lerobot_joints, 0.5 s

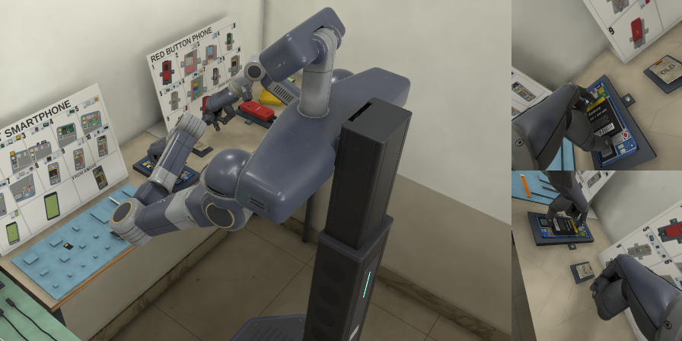R joints 57 50 -58 105 61 -88 -13, 483 -215 77, 0 0 -100, 77 63 0, 0, tips 21 44 80, 18 47 124, 6 44 74, -10 40 66, -22 39 60. L joints 12 58 -73 95 22 -94 65, 505 -6 30, 0 2 -100, -100 1 0, 49, tips 15 -4 124, 15 -90 125, 6 -45 63, -10 -42 56, -22 -42 51. Torso joints 536. Base. Camera -434 849 1078, 45 -62 -64, -79 -61 4
{"right_j1.pos": 57.3, "right_j2.pos": 50.1, "right_j3.pos": -57.5, "right_j4.pos": 104.8, "right_j5.pos": 61.2, "right_j6.pos": -88.1, "right_j7.pos": -13.3, "right_grip.pos": 0, "right_thumb_x.pos": 21.2, "right_thumb_y.pos": 44.5, "right_thumb_z.pos": 80.4, "right_index_x.pos": 17.5, "right_index_y.pos": 47.5, "right_index_z.pos": 124.4, "right_middle_x.pos": 6.1, "right_middle_y.pos": 43.6, "right_middle_z.pos": 74.2, "right_ring_x.pos": -10.2, "right_ring_y.pos": 40.1, "right_ring_z.pos": 65.8, "right_little_x.pos": -21.9, "right_little_y.pos": 38.7, "right_little_z.pos": 59.8, "left_j1.pos": 12.2, "left_j2.pos": 57.7, "left_j3.pos": -73.0, "left_j4.pos": 94.8, "left_j5.pos": 22.1, "left_j6.pos": -94.1, "left_j7.pos": 65.0, "left_grip.pos": 51, "left_thumb_x.pos": 15.5, "left_thumb_y.pos": -4.1, "left_thumb_z.pos": 123.6, "left_index_x.pos": 15.2, "left_index_y.pos": -90.3, "left_index_z.pos": 125.3, "left_middle_x.pos": 6.5, "left_middle_y.pos": -45.4, "left_middle_z.pos": 62.8, "left_ring_x.pos": -10.1, "left_ring_y.pos": -42.3, "left_ring_z.pos": 55.9, "left_little_x.pos": -21.9, "left_little_y.pos": -41.6, "left_little_z.pos": 50.9, "t1.pos": 536.1, "forward.pos": 0.0, "left.pos": 0.0, "turn_left.pos": 0.0}

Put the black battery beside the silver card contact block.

{"right_j1.pos": 57.3, "right_j2.pos": 50.1, "right_j3.pos": -57.5, "right_j4.pos": 104.7, "right_j5.pos": 61.2, "right_j6.pos": -88.1, "right_j7.pos": -13.3, "right_grip.pos": 0, "right_thumb_x.pos": 21.2, "right_thumb_y.pos": 44.6, "right_thumb_z.pos": 80.5, "right_index_x.pos": 17.6, "right_index_y.pos": 46.8, "right_index_z.pos": 124.4, "right_middle_x.pos": 6.0, "right_middle_y.pos": 43.6, "right_middle_z.pos": 74.2, "right_ring_x.pos": -10.2, "right_ring_y.pos": 40.2, "right_ring_z.pos": 65.7, "right_little_x.pos": -21.8, "right_little_y.pos": 38.7, "right_little_z.pos": 59.7, "left_j1.pos": 11.6, "left_j2.pos": 57.5, "left_j3.pos": -73.2, "left_j4.pos": 94.3, "left_j5.pos": 21.7, "left_j6.pos": -94.7, "left_j7.pos": 65.6, "left_grip.pos": 35, "left_thumb_x.pos": 13.3, "left_thumb_y.pos": -12.2, "left_thumb_z.pos": 123.5, "left_index_x.pos": 15.2, "left_index_y.pos": -83.3, "left_index_z.pos": 125.3, "left_middle_x.pos": 6.5, "left_middle_y.pos": -45.4, "left_middle_z.pos": 62.8, "left_ring_x.pos": -10.1, "left_ring_y.pos": -43.3, "left_ring_z.pos": 55.9, "left_little_x.pos": -21.5, "left_little_y.pos": -41.7, "left_little_z.pos": 50.8, "t1.pos": 536.1, "forward.pos": 0.1, "left.pos": 0.0, "turn_left.pos": 0.0}
